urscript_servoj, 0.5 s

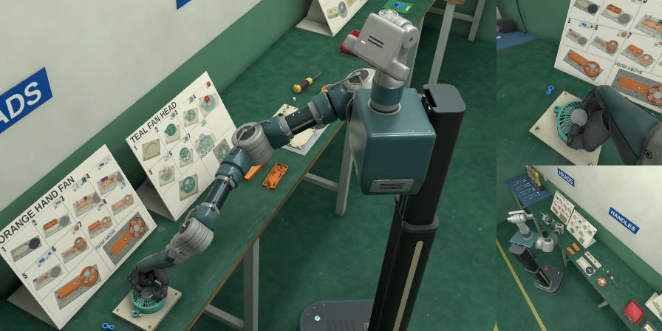R joints 65 -4 -91 57 25 -55 114, 661 209 34, 17 44 -88, 93 -37 -1, 20, tips 19 22 107, 17 69 107, 7 45 63, -10 43 55, -22 41 51. Torso joints 718. Base. Camera 419 1184 1337, -2 -75 -66, -100 3 0
servoj([1.1406, -0.0746, -1.5894, 0.9869, 0.4373, -0.9634, 1.9859])
rq_move(201)
set_thumb([0.019, 0.022, 0.107])
set_index([0.017, 0.069, 0.107])
set_middle([0.007, 0.045, 0.063])
set_ring([-0.010, 0.043, 0.055])
set_little([-0.022, 0.041, 0.051])
set_torso([0.718])
set_base([0.000, 0.000, 0.0000])

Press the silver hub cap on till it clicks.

servoj([1.1423, -0.0702, -1.5881, 0.9959, 0.4375, -0.9683, 1.9865])
rq_move(180)
set_thumb([0.016, 0.017, 0.106])
set_index([0.016, 0.077, 0.107])
set_middle([0.007, 0.045, 0.071])
set_ring([-0.010, 0.041, 0.063])
set_little([-0.021, 0.039, 0.057])
set_base([0.000, 0.000, -0.0005])
